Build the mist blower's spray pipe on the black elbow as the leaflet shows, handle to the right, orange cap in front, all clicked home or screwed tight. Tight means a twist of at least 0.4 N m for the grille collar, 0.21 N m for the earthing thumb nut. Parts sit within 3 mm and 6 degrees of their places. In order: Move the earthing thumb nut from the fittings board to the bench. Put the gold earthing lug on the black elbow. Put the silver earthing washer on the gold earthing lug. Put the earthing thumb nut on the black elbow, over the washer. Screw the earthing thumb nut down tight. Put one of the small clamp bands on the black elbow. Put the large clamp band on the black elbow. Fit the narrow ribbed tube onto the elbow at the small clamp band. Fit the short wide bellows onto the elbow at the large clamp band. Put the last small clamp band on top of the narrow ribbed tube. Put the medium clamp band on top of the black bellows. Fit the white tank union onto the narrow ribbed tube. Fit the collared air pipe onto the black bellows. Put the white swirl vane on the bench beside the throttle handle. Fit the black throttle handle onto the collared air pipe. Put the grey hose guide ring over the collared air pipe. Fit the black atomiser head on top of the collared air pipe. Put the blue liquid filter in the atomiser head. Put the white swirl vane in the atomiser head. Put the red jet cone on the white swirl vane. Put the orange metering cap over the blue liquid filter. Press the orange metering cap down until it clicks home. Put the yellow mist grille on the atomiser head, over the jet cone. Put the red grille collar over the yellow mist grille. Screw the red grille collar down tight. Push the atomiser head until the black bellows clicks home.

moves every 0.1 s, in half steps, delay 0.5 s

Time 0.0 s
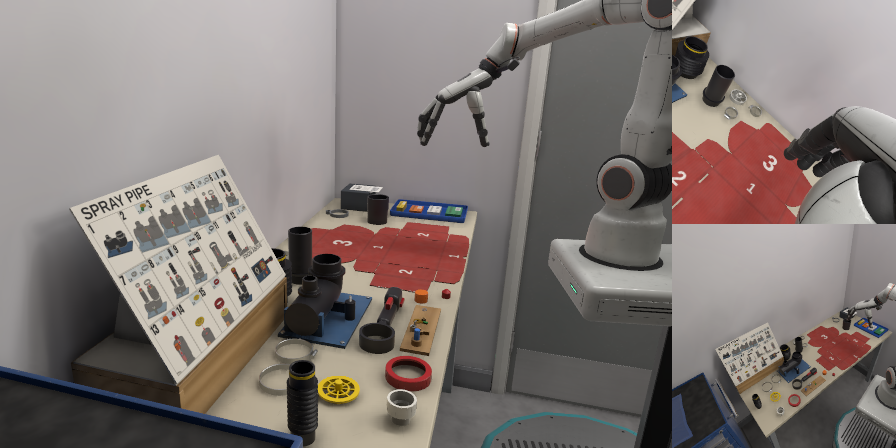C518 R583560612501600500401500514136t521485675i530648677m506649678r482650673l460647646e664478523

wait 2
Re499490503
Re497480503
Re498472505
R502502499e498466505
Re496464508
Re496464508
Re496468508
R499498498e498472505
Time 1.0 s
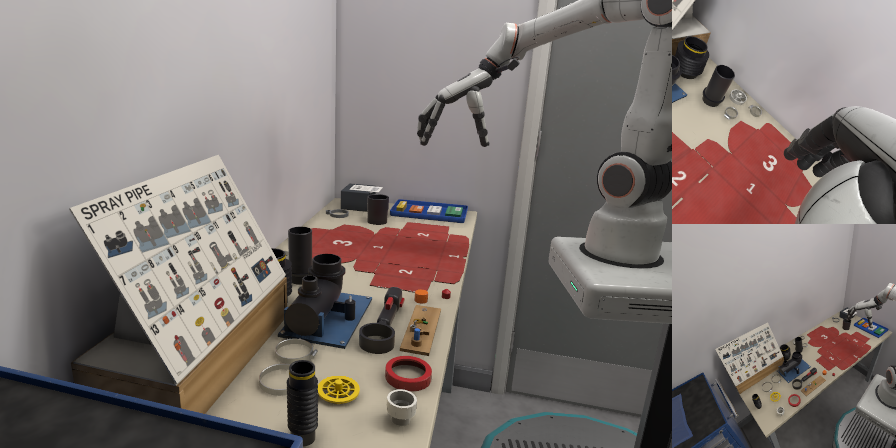C518 R583559612501600500401501514136t521485675i530648677m506649678r482650673l460647646e664476524

Re499480503
hold
hold
hold
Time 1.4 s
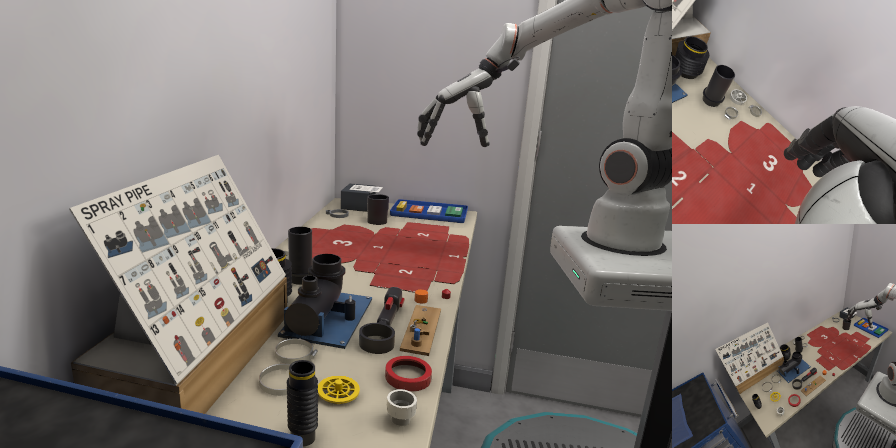C518 R583560612501600500401501513136t521485675i530648677m506649678r482650673l460647646e662467526

Ri499500500m500497500
Ri497500500m500473498r500485502l500497502
Ri494500500m501438479r501441491l502469509
Ri493500499m502424446r502417458l509424494
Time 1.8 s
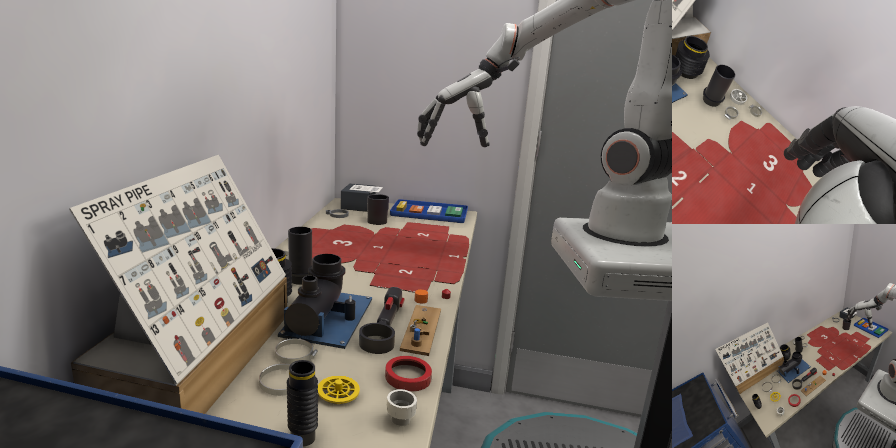C518 R583560612501600500401501514136t521485675i530648677m506649678r482650673l460647646e662464526

Rm503447440r503432425l510415454
R500498500m502479459r502471436l506448436
Rr501495468l501487452
Rm500499491r501500492l500501483
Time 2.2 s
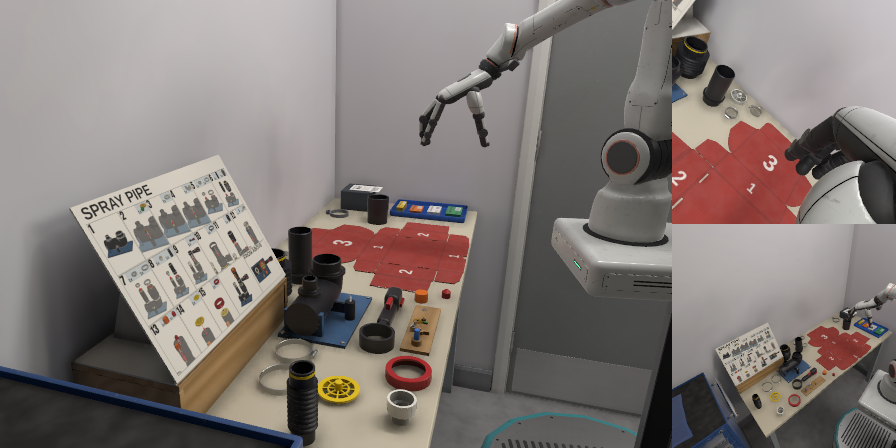C518 R583560612500600500401500514133t521485675i528648677m506630677r482638674l460644648e662464526

Ri500501500m500500493r501500497l501502492
R493506488495502498500t500506501i500496500
R484516468489504493500t500511501i500490500r500500499
R476526451483506489500t500514501i500488500
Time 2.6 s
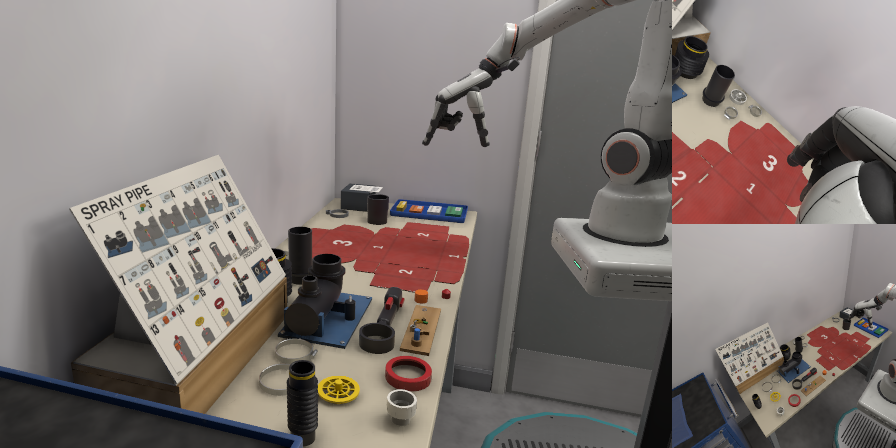C518 R583560612500600500401500514097t521484675i522643678m509562613r485557599l470553598e662464526

R470530441482508485500t500513500i500489500
R469534433481508482500t500512500i500488500
R470534428480510480500t500512500i500490500
R468538418479514478500t500506500i500495500r500500499l500500499
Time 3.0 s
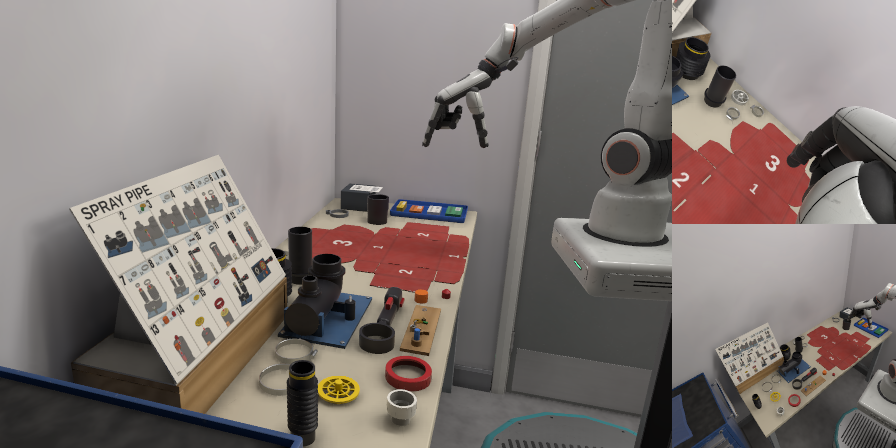C518 R582561610502600497401502515091t521488676i522640678m509562605r486557594l470556585e662464526

R468540414480516475500t501521499i501481499m500500496r500501497l500500497
R472544406483518472500t500503500i500499500m500500501r499500500l500499500
R473548401489520470500t500512499i500491499m500500499r499500500l501500500
R476548398495522468500t499493500i499509500m500500502r500500502l500500501
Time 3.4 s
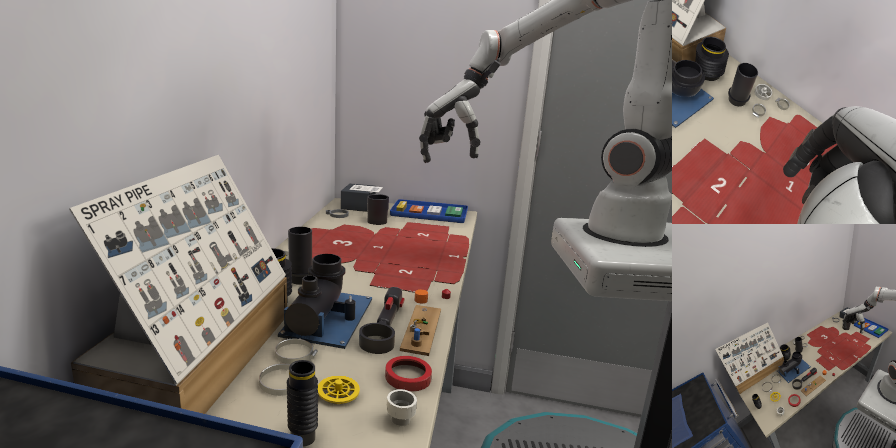C518 R576568596514598483403517519066t522505677i522623678m509562605r486557594l470556585e660464529

R478552393498526467500
R481552396506528470500l500500501
R484552397513528472500
R487552400519528476500
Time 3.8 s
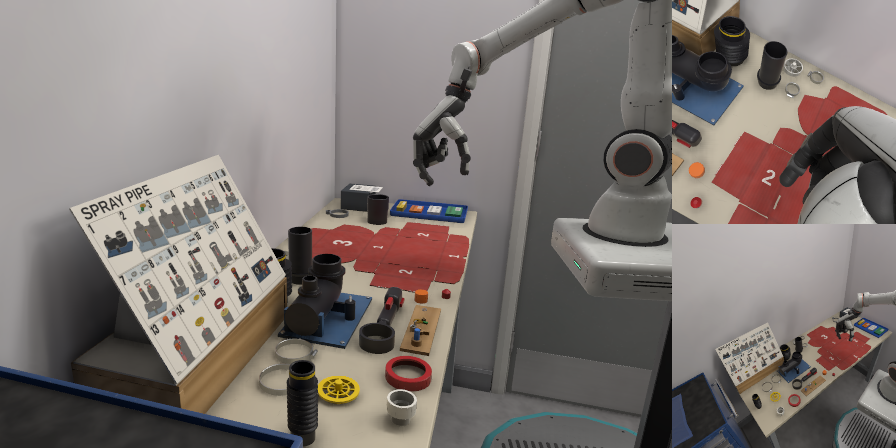C518 R570577576530590468412539528048t522519676i522613678m509562604r486557593l470555584e656464532

R489550406524528483500
R491548410527526488500
R491544416530524495500
R488542419531524504500
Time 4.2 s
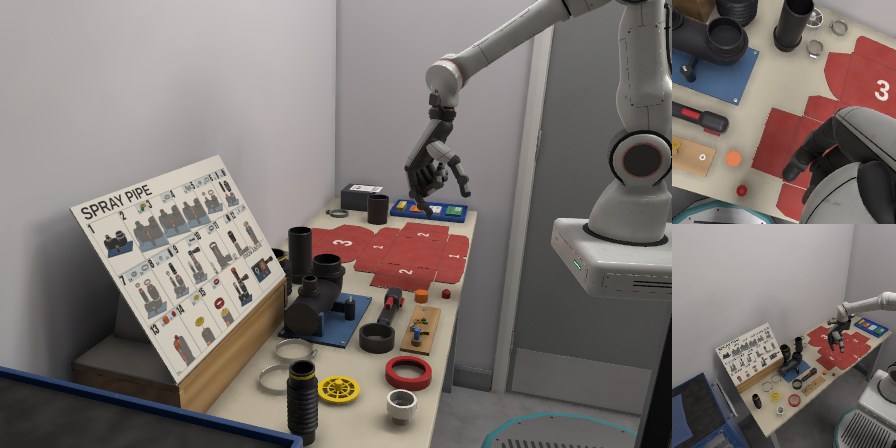C518 R566588553544581462432558544055t521514676i521619678m509562605r486557594l469555585e648465533

R489538423531522510500
R489534423529518515500
R487530424527516520500
R487526428524514525500
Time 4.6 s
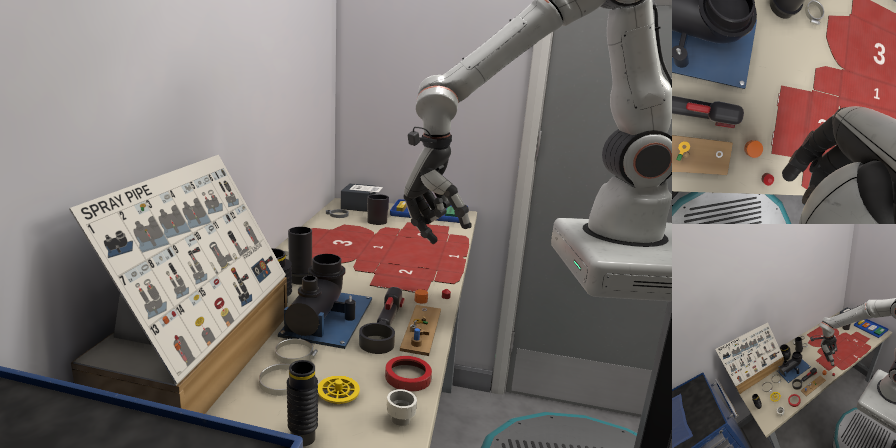C518 R563599533548582469450554568056t521514676i521619678m509562605r486557594l469555585e638467529

R488520432520512527500
R490516431515510529500
R491514433511506530500
R495510440508504527500
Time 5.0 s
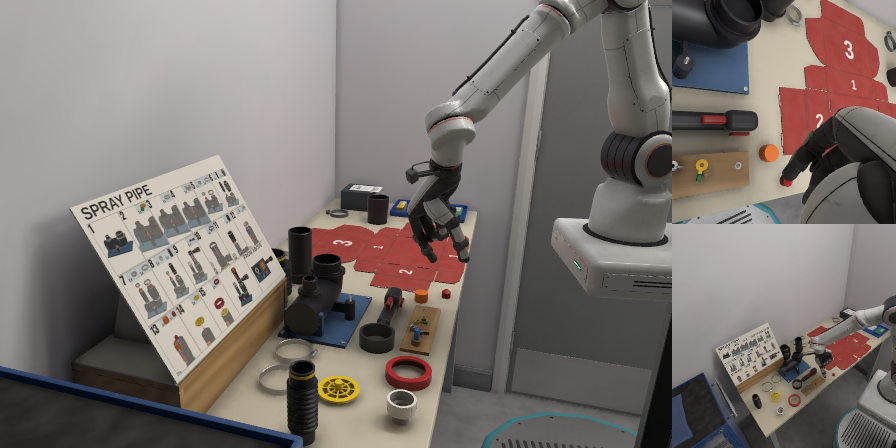C518 R560608517537591484458532585056t521514676i521619678m509562605r486557594l469555585e631470521

R497506444505504526500
R496502461501502519500
R499502485499500509500
R501500502
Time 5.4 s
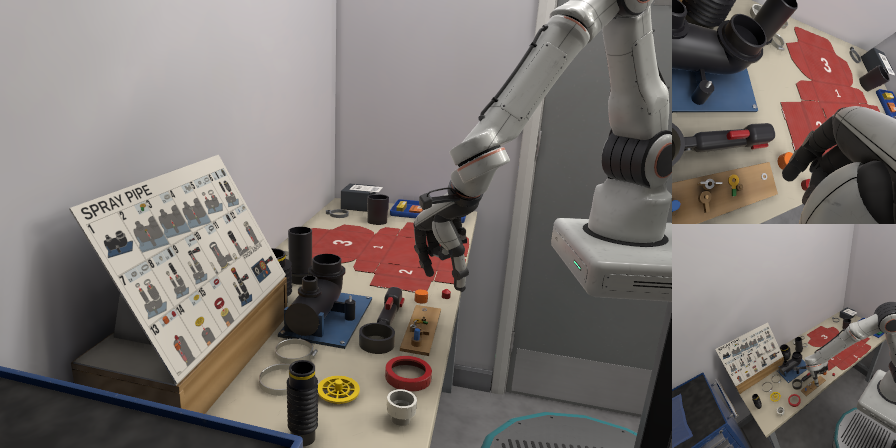C518 R555613502516599497461510591056t521514676i521619678m509562605r486557594l469555585e628472510

hold
hold
hold
hold
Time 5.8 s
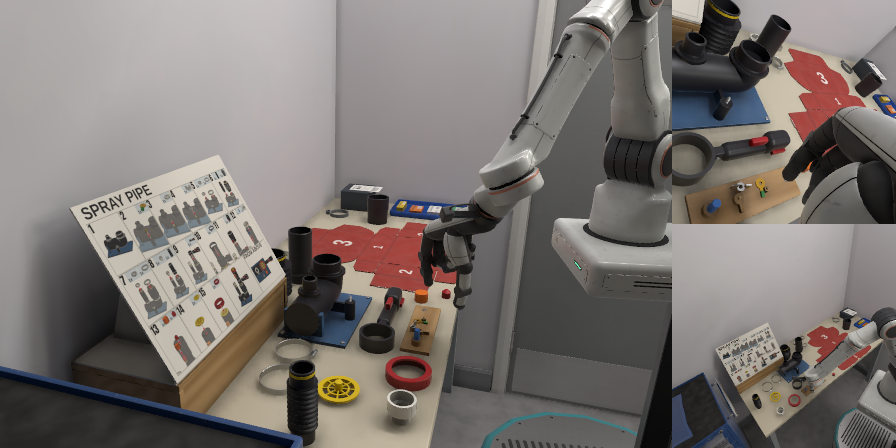C518 R553614492500600501462499592056t521514676i521619678m509562605r486557594l469555585e628474503

R501496504
hold
hold
hold
R499492504500496500500t500506500i500496500
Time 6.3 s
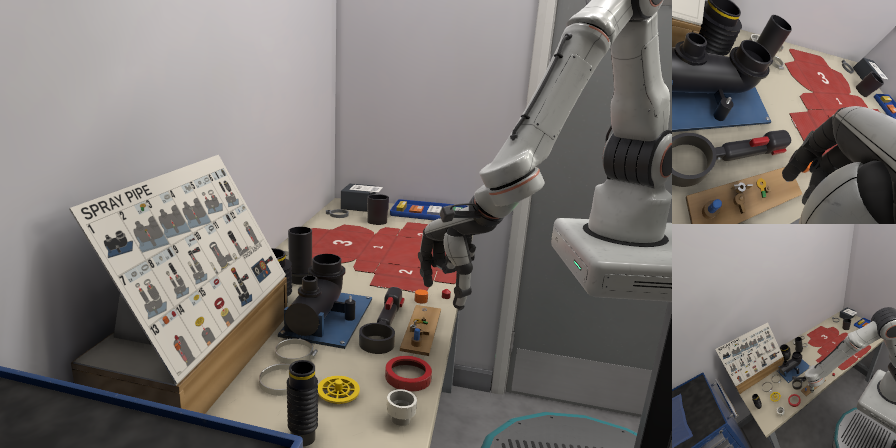C518 R553614492500600500462500592056t521514676i521619678m509562605r486557594l469555585e628474503

R498488507501492502500t501509496i500491495
R495498515503484501500t501513487i500488488
R489514521505474502500t501511483i501488481
R484524525506466504500t500504490i502489485
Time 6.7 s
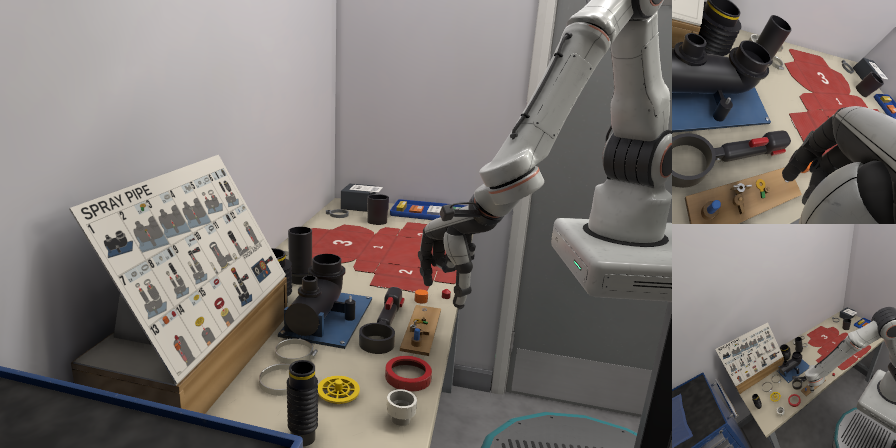C518 R553614492500600500462500592056t521514676i521619678m509562605r486557594l469555585e628474503

R481528528505460507500t501504490i502490491
R480530533505458507500t502508494i502490498
R481530535505456507500t501512495i501490499
R483528530505458509500t501509499i501495500
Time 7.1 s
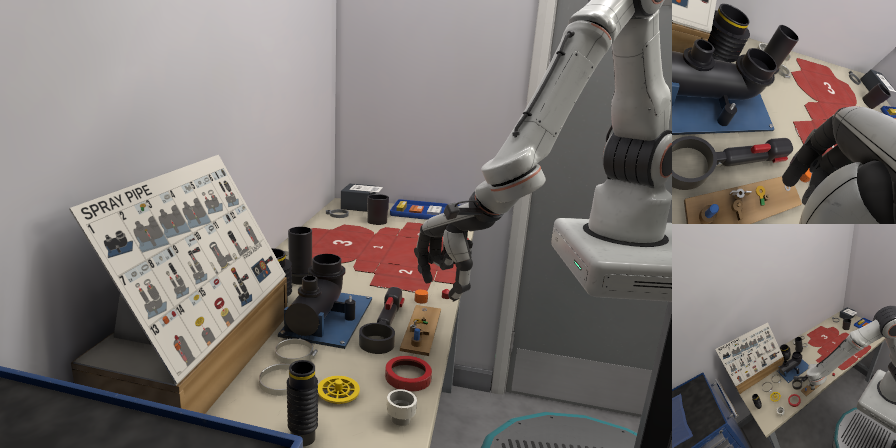C518 R552614494500600502453498588036t522527668i522607669m509562605r486557594l469555585e630473504

R485528529505462509500i500495500
R488528526505468507500t500506500i500496500
R492528520502476506500t500499499i500497499l501500499
R495526510499486504500t501508496i502489495m500500497r500500497l501501497
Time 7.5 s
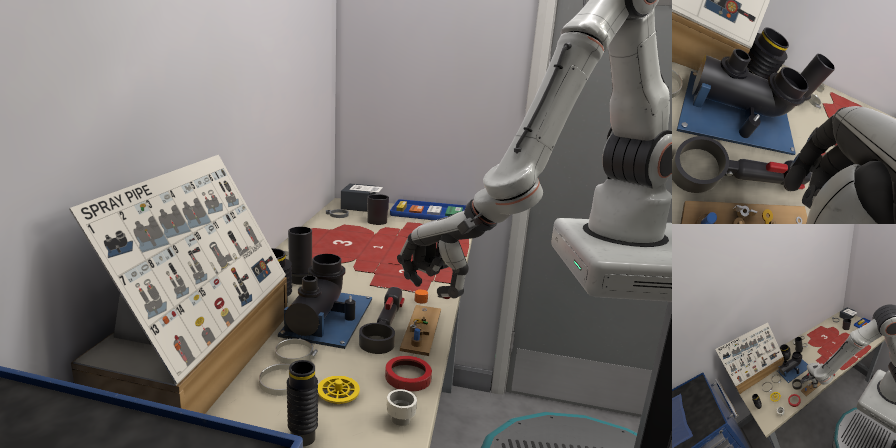C518 R547620500495600505429493570021t524535655i524593657m509562605r486557594l469555585e628473506

R499522504t500501500i500498500m500500501r500499500l501500500
R501512502t500503501r500500501l500500501
Rt500503500i500498500m500500501r499500500l500500501
Rt501512495i502488494m500500496r500500496l500500497
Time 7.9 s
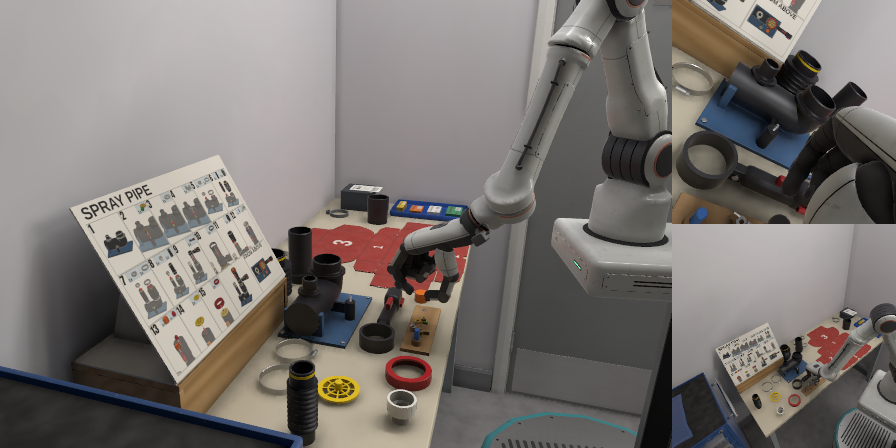C518 R543626506490599507413488548009t524544655i525587657m509562605r486557594l469555585e624474509

Rt500501500i500499500m500501500r500501500l501500500
R501502502i499506503m500500502r500500502l500500501
R501516502500498500500l500500502
R501532502
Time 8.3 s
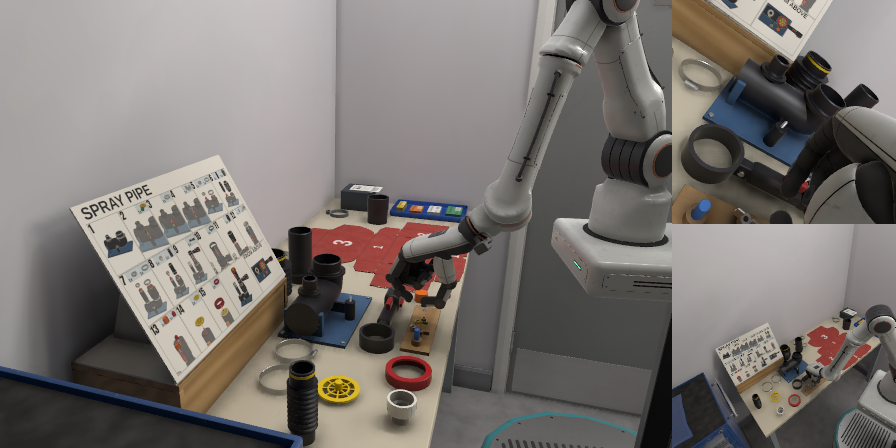C518 R543631506489599506411487544004t525547654i525584656m509562605r486557594l470556584e620477509

R500540500501498502500t500499501
R500538500501498502500
R502534499
R503528501
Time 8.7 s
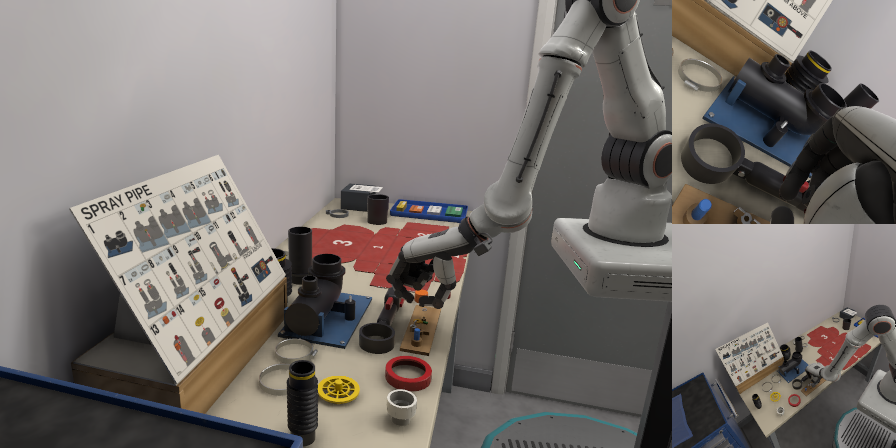C518 R542631506489599506411487544002t525550654i526583656m509562605r486557594l470556584e620477509

R503524501
R501522502
R501512502
hold
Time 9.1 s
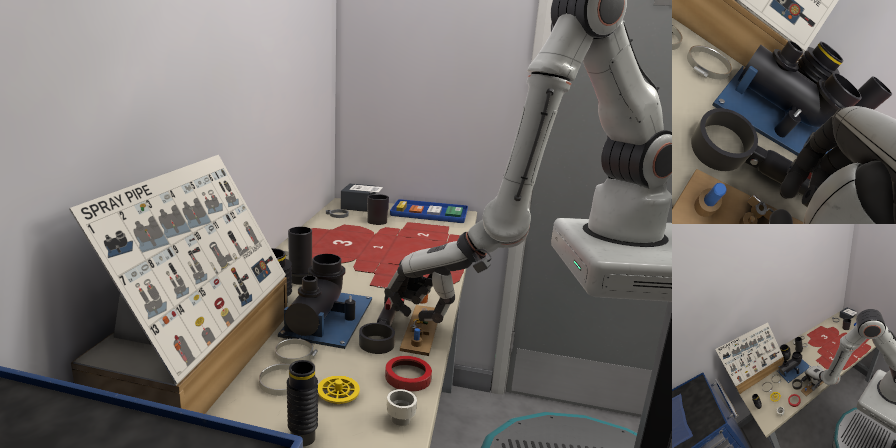C518 R542640506488599506410487543004t524548655i525585657m509561605r486557594l469556585e613482506

hold
R501500502t500504501i500495500
R501498502
R501498502i501495500
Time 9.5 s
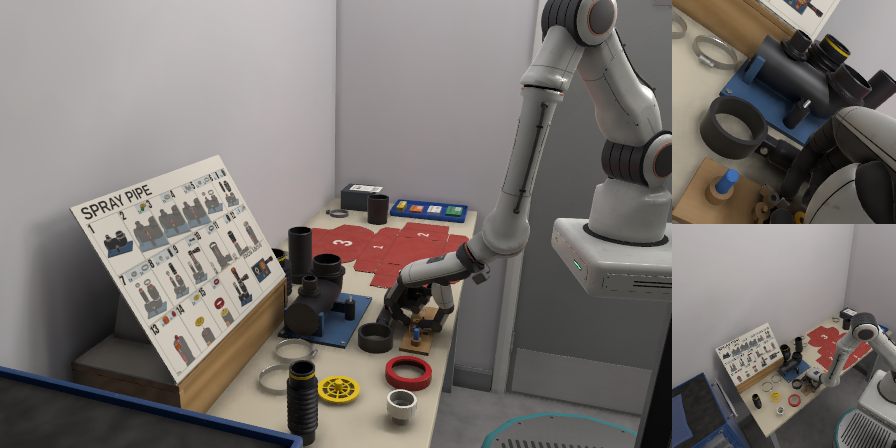C518 R542645506488599506411487543003t524549653i525585657m509561605r486557594l469556585e608486504

Rt500503501i501494500
R501498502
Rt500503500i500495499
Rt500504500
Rt500501499
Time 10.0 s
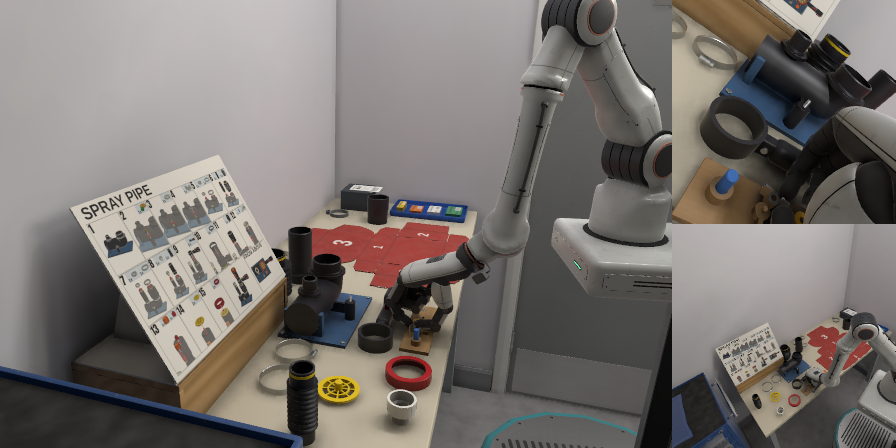C518 R542645506488599506411487543000t524552654i526581657m509561605r486557594l469556585e608486504

Rt501503497i501495497m500501497r500501497l501500498
Rt501506496i502492495m500499495r500500496l501501496
Rt501507496i502492495m500500495r500500496
Rt501507497i501492496m500500495r500500496l501501496
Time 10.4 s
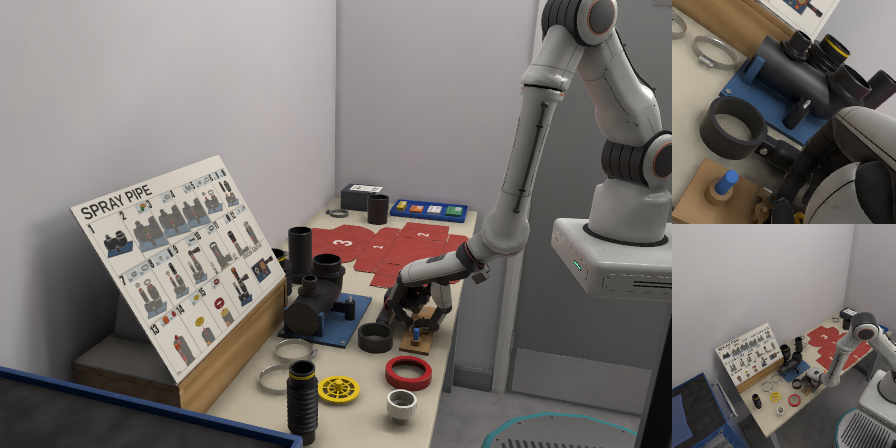C518 R542644506488599506411487543000t524555655i526576657m509561605r486557594l469556585e608486504

Rm500500495r500500496l501501497
Rt501507497m500500496r500501496l501501497
R501492502m500500496r500501496l500501497
R501484502m500500496r500501496l500501497
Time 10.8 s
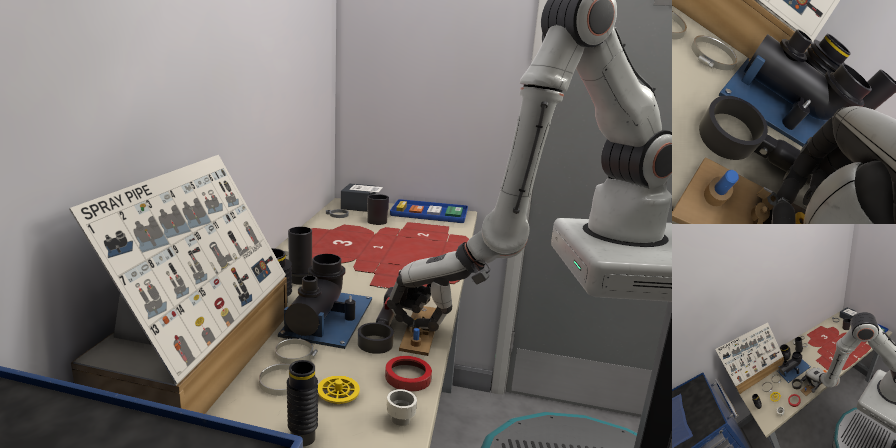C518 R542645506488599506411487543000t525556654i527575656m509561601r486557591l470556582e608486504

R503478501m500500496r500501496l500501497
R503476501
R503472501m500502498r499501497l500501497
R501468502
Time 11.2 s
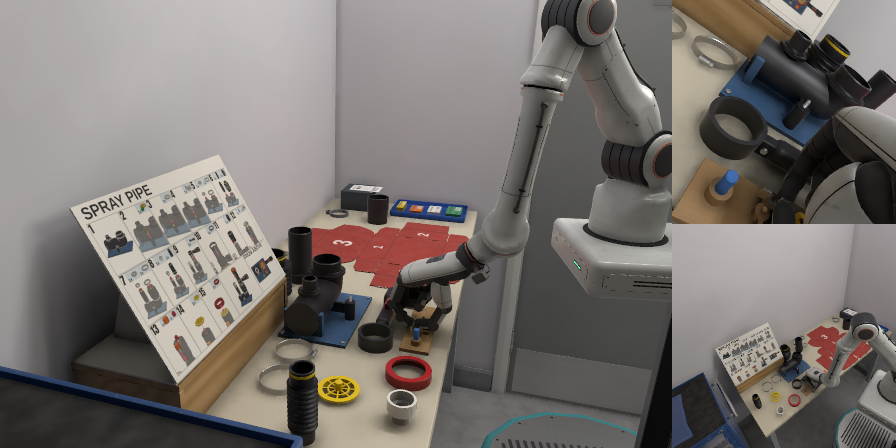C518 R542644506488599506411487543000t524556653i527574656m509561596r486558586l470558577e608486504

R501478502m500502498r499502498
hold
hold
hold
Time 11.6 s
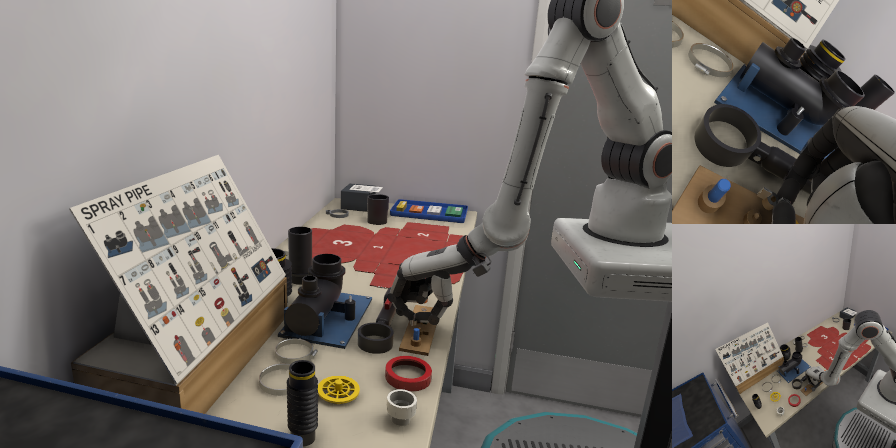C518 R542640506488599506411487543000t524556653i527574656m509562591r486559582l469559574e611483505

R492482495500506500500
R481466483500514500500
R468462471500524500500
R458468462502532499500
R451476454501538497500
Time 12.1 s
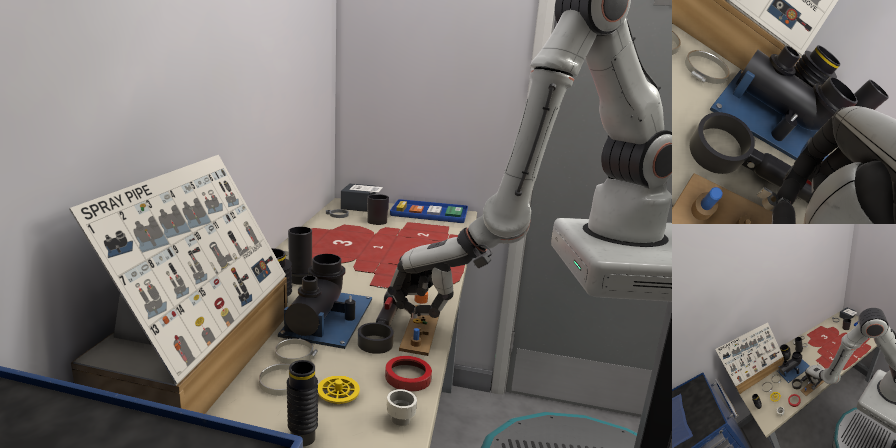C518 R542637506488599506411487543000t524556653i527574656m509564589r485560579l469560572e614480506

R441490443501544497500
R432504437502548499500
R432514437502548499500
R436518442499546498500
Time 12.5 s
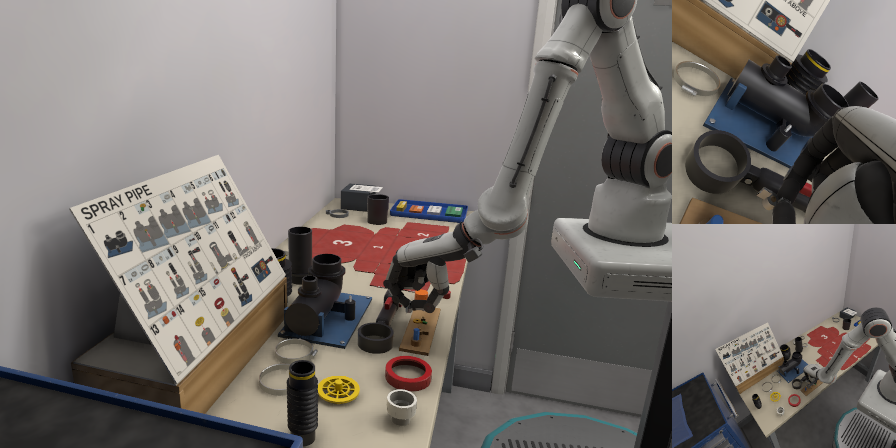C518 R538631503488599507416486552000t524556653i527574656m509564589r485560579l469560572e617479505

R443520448500542500500
R446522452500536500500
R455528459500530500500
R470534475498520501500
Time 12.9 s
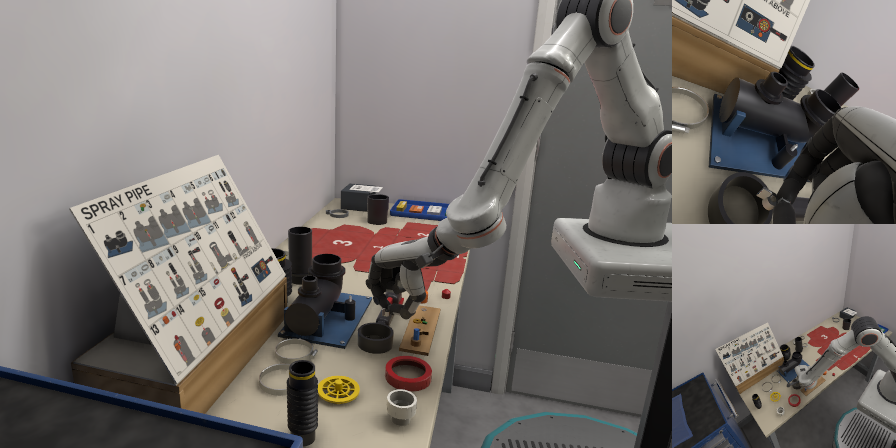C518 R525629492492599511437487576000t524556653i527574656m509564589r485560579l469560572e610488495

R483538487499512503500
R492534496
R497530499
R500516500
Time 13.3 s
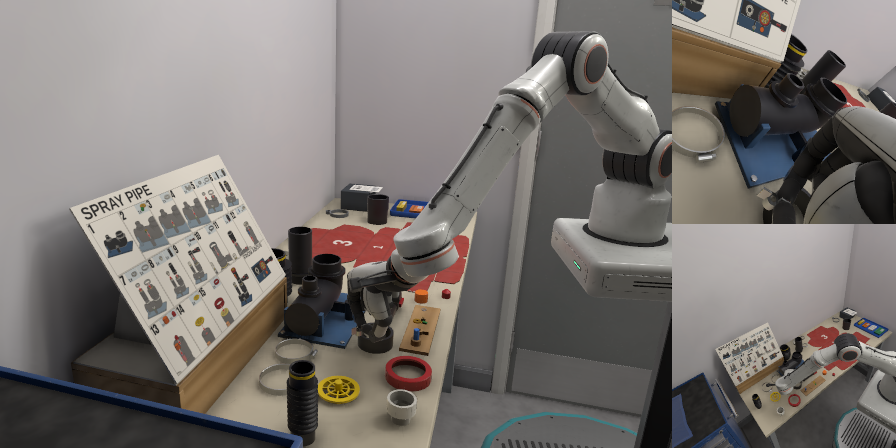C518 R513634480498599514465486593000t524556653i527574656m509564589r485560579l469560572e598508485

R503504501
hold
hold
R501504502
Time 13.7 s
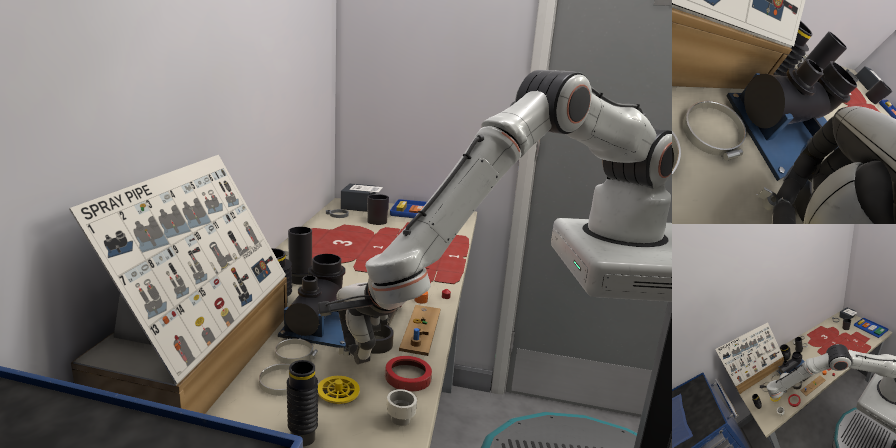C518 R508643476499599514475486596000t524556653i527574656m509564589r485560579l469560572e592523481

R501510502
R503508501
hold
hold
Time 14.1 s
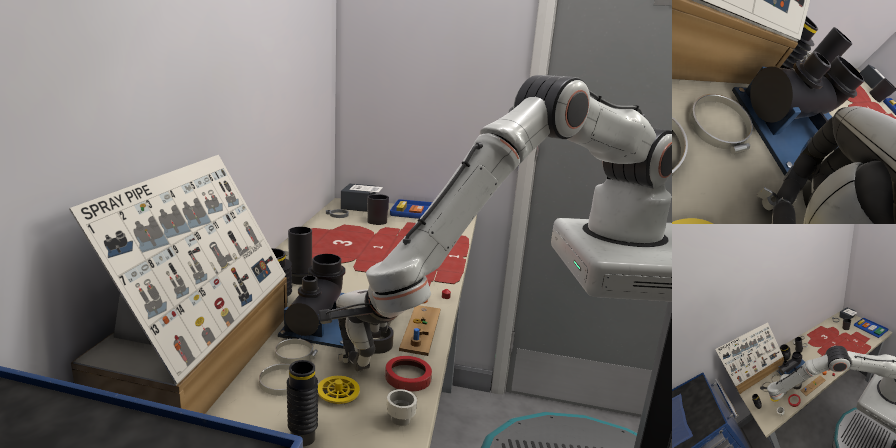C518 R508645476499599514475486596000t524556653i527574656m509564589r485560579l469560572e592523481

hold
Rt501506498i501495498
Rt500502499i500498499
R501496502t500499500i500501500
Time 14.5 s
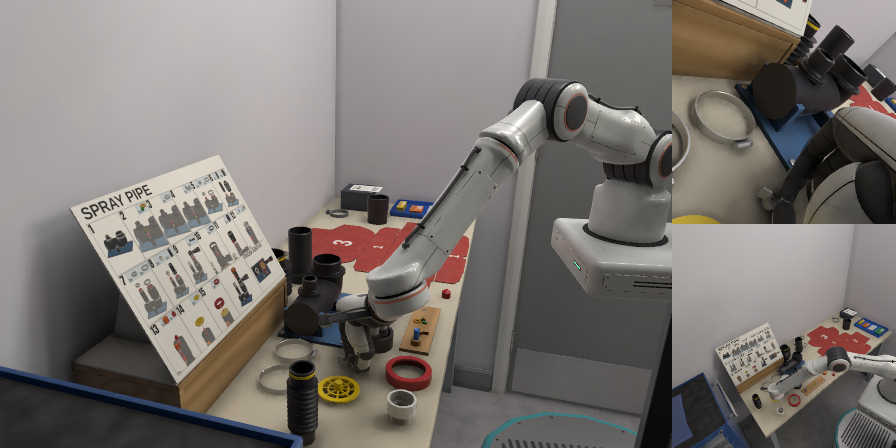C518 R508647476499599514475486596000t524556653i527574656m509564589r485560579l469560572e592524481

Rt500499500
Rt500498500i500502500
Rt500498499i500502499
Rt500494500i499507499m500499503r500499502l500499502
Rt500494500i499508500m500499508r501496504
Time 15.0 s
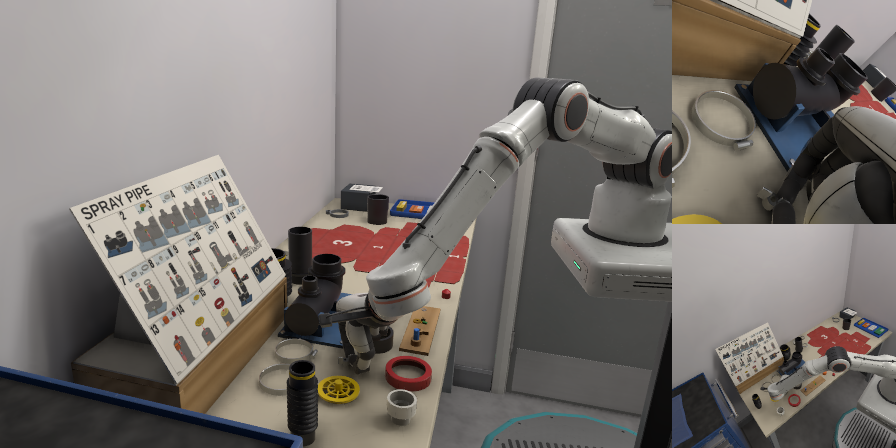C518 R508646476499599514475486596000t524555654i526575657m509564589r485560579l469560572e592524481

Rt500496501m500497510r500498508l501497507
Rt500499501m499499510r500499506l502496506
Rm499500507r500500504l501498507
Rm500500503r500500503l501499505
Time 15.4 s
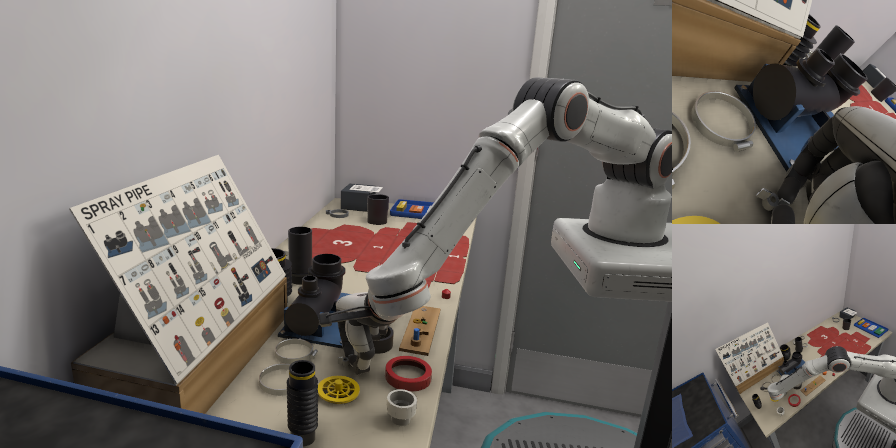C518 R508646476499599514475486596000t524553654i526577656m509564589r485560579l469560572e592524481

R503494501m500500503r500500503l500501504
R503474501r500500503l500500503
R503452501m500501502r500500503
R503444501r500500503l501500501
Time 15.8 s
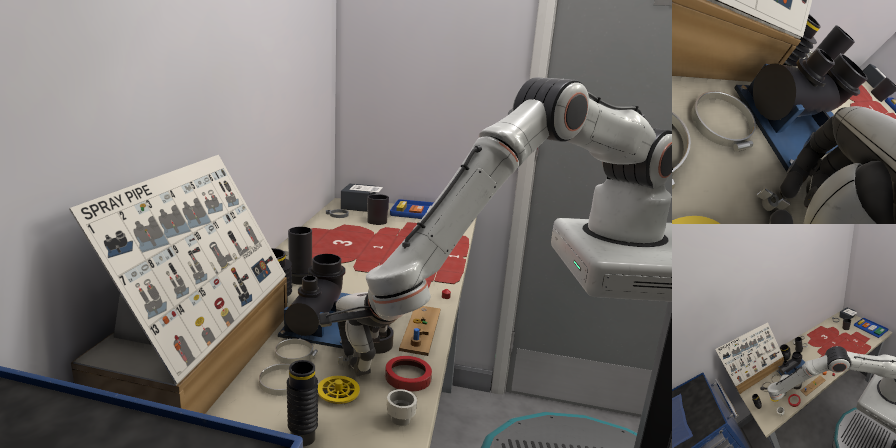C518 R508646476499599514475486596004t524548654i525585656m509561601r486557587l470555579e592524481

R503452501
R501472502
hold
hold
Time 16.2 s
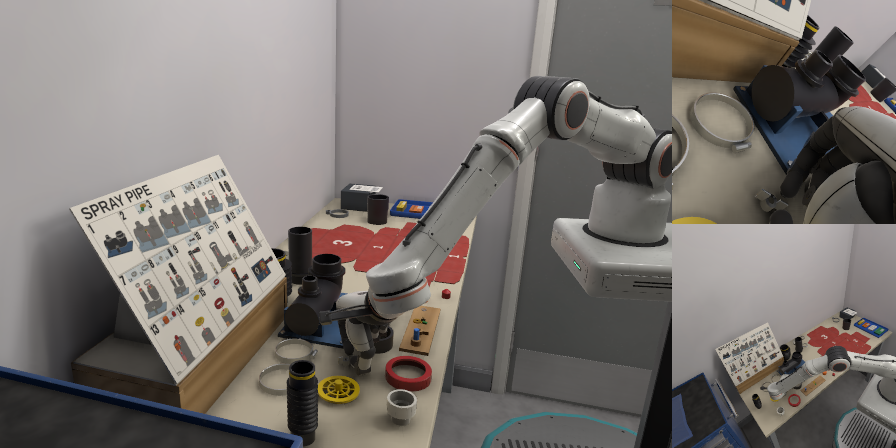C518 R508644476499599514475486596004t524548655i525585656m509561604r486557591l469556584e592523481

hold
R513486512498504501500t500497500i499503500
R526476525497512499500
R546478545496520499500
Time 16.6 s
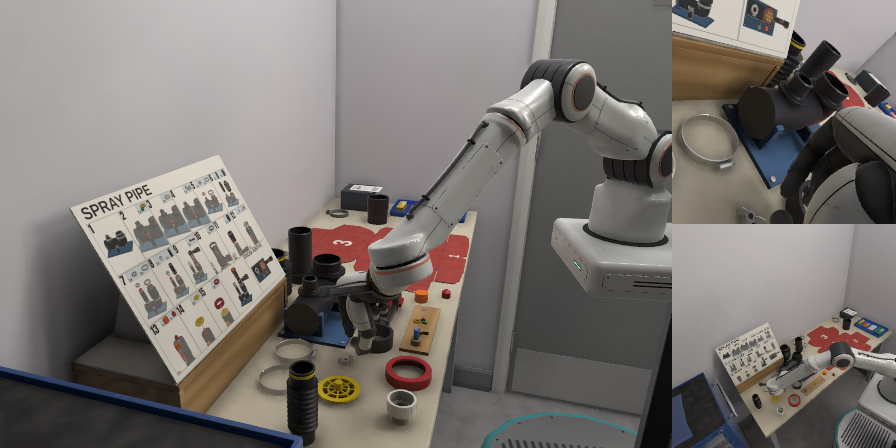C518 R508635476499599513475487596004t524548655i525585656m509562605r486557594l470556585e594517482

R564486564494530500500
R577490576492536501500
R583488582492538501500
R587488586492540501500
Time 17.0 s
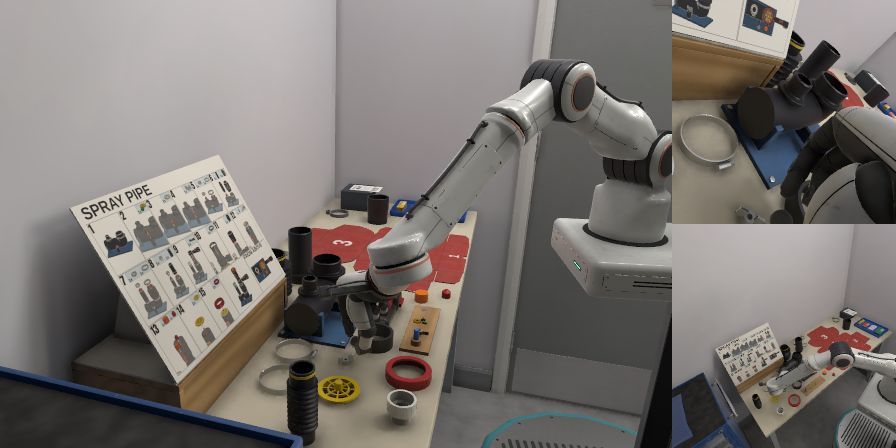C518 R509634476499599513476487596005t524547655i525586656m509562605r486557594l470556585e594515483

R585488582494540500500
R579490576493536498500
R566494565495530498500
R544508544497520499500
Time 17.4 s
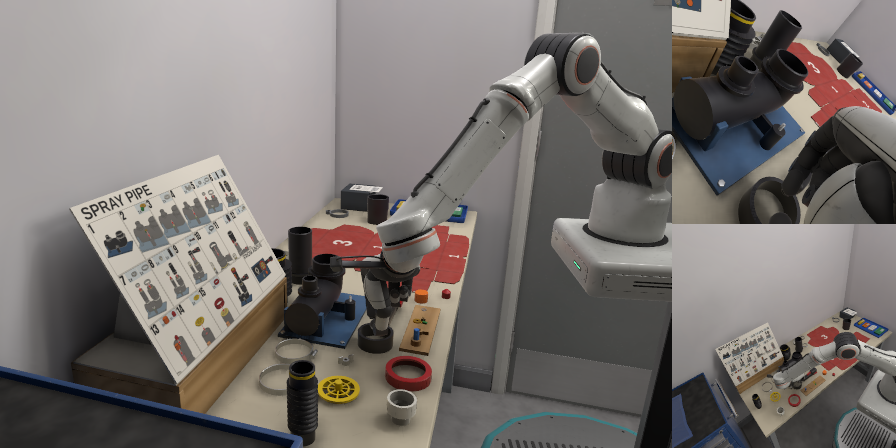C518 R521631488500600508496492600009t524545655i525588657m509562605r486557594l470556585e598504489

R523520523499512498500
R510516509
R503506503
hold
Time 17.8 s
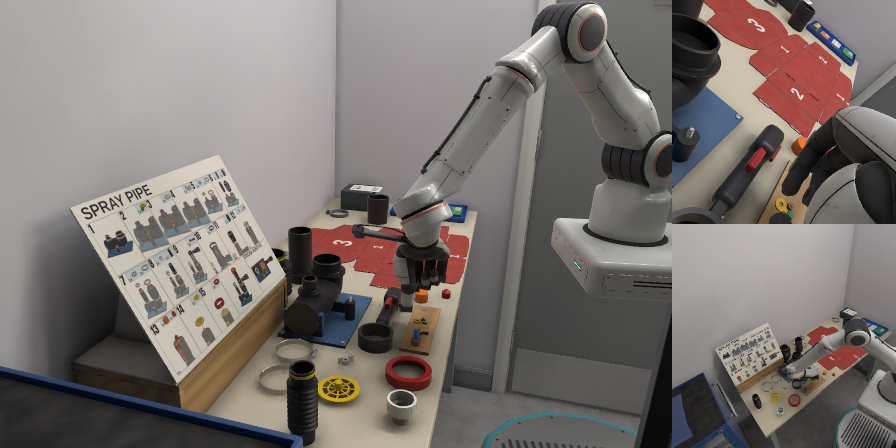C518 R539629505500600501524499597009t524545655i525588657m509562605r486557594l470556585e603492500

hold
R504520505500496500500
R505542507500494500500
R505546507
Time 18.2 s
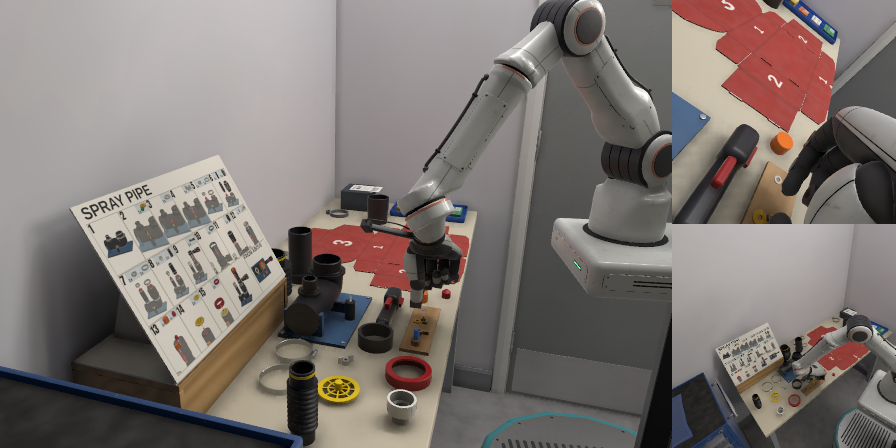C518 R545632511500600500534500594009t524545655i525588657m509562605r486557594l470556585e603491503

R501538504501498502500
R501534504499498503500
R503528501
R503516501
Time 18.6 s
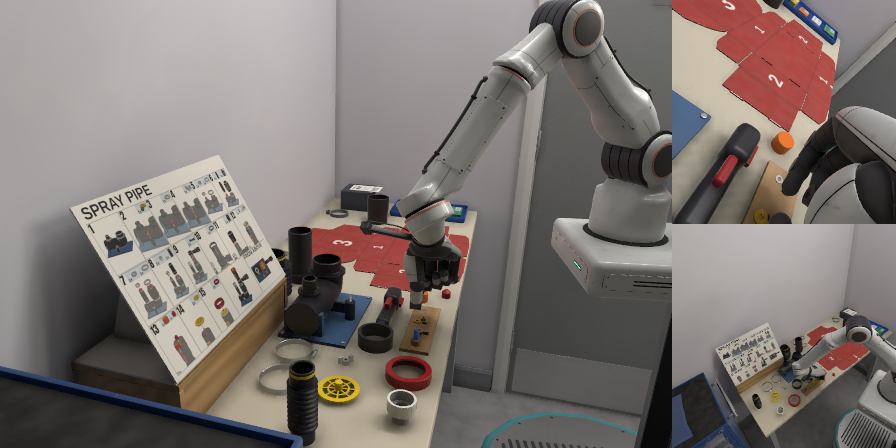C518 R546634511501600500533500594009t524545655i525588657m509562605r486557594l470556585e602492503

R503504501
Ri500500501
hold
Rt500505500i500499501
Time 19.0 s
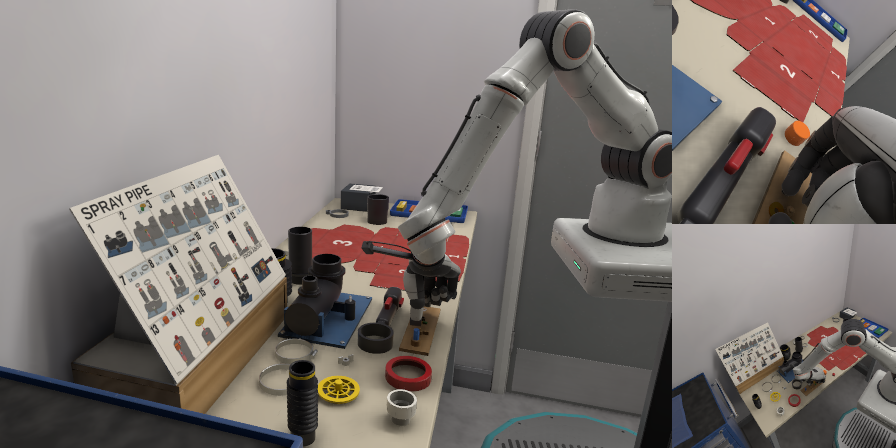C518 R546643512500600500531500595009t524545655i525588657m509562605r486557594l470556585e598497501

R503502501t500506500i500496501
R503500501
Rt499503500i500496501
Rt499502500i500496501
Rt499502500i500496501
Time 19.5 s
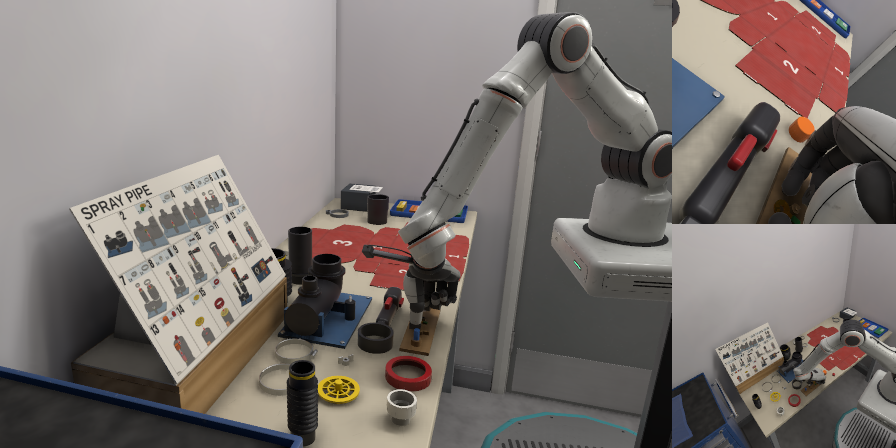C518 R546645512500600500531500595009t525545655i525588656m509562605r486557594l470556585e597497501

Rt500499499i500500501
Rt500501498i500498499m500500499r500500499l500500498
Rt500503498m500499495r500500496l500500496
Ri500497499l501500496
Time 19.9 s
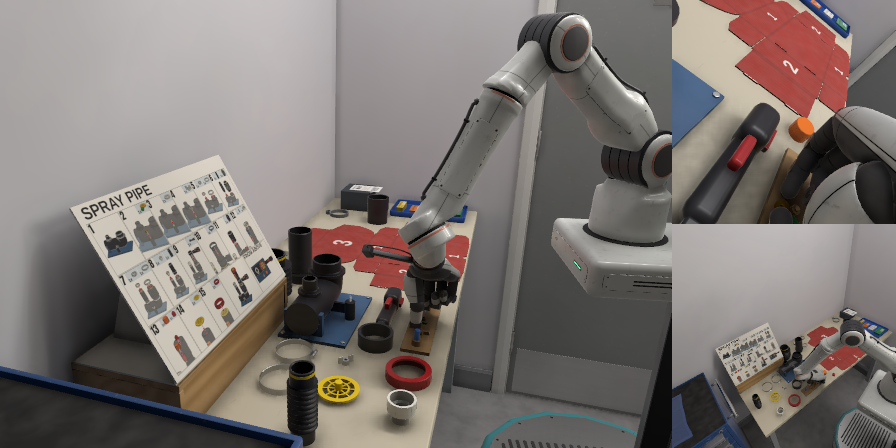C518 R546645512500600500531500595001t525550655i525584656m509562605r486557594l470556585e598497501

Rm500500495r500500496l501501496
Rm500500495r500500496l501501496
Rr500500496
Rm500500496r500501496l500501497
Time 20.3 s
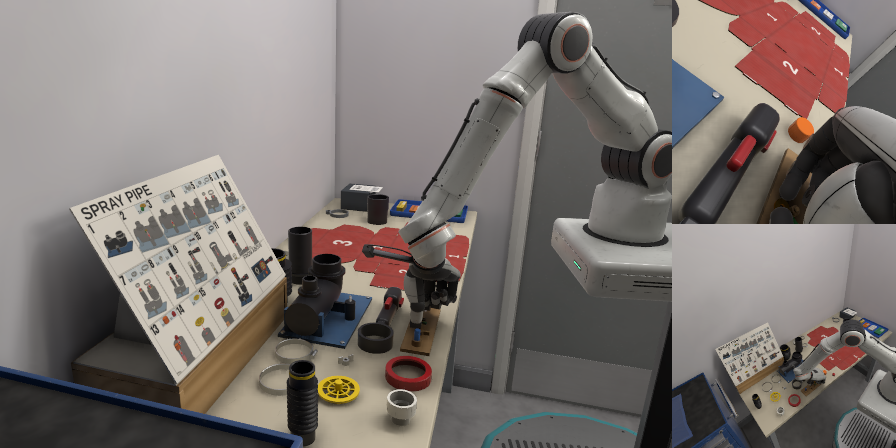C518 R546645512500600500531500595001t525550654i526582656m509562605r486557594l470556585e598497501

Rm500501496r500501496l500501497
R502494499
R502486499m500501498r499502498l500501498
R503480501
